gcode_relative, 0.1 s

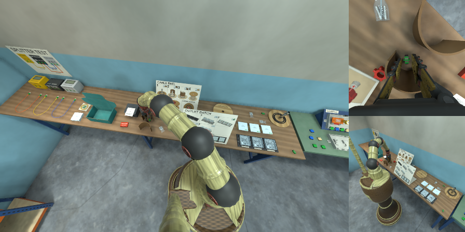R 583 459 886, -1 0 -100, -52 86 0, 30. Base. Camera 48 202 1881, 50 1 -87, 3 -100 1

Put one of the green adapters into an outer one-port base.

G91 G1 X-0.3 Y-0.5 Z-4.7
